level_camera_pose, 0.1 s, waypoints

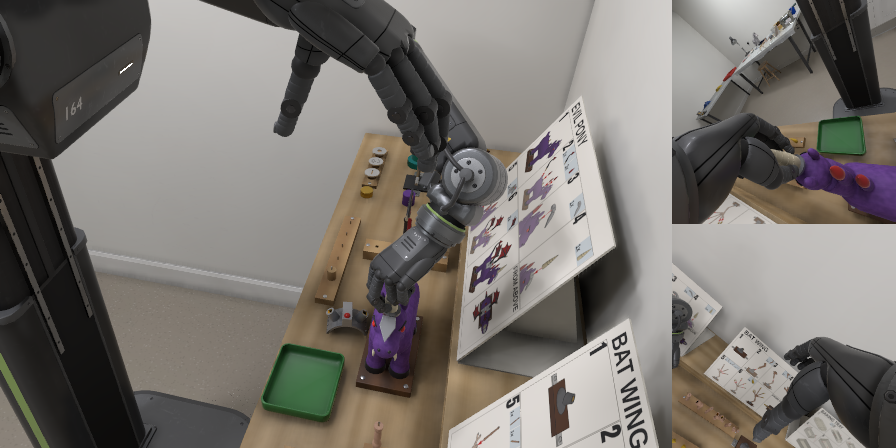R 17 193 347, 0 100 0, 97 0 -23, 81, tips 13 -10 103, 18 89 104, 3 90 105, -11 90 102, -24 88 86. L 84 567 561, 0 100 0, 89 0 46, 12, tips 13 -26 104, 20 -50 105, 5 -50 105, -8 -36 47, -18 -35 43. Base. Camera 796, 1 62 79, 100 -2 0
R504548337500600500597500477081t500500500i500500500m500500500r500500500l500500500 L521642390500600500589500546012t500500500i500500500m500500500r500500500l500500500 B500500500

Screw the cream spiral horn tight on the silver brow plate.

L521642391500600500590500544015t498503500i500500499m500498500l501501501 B501499500
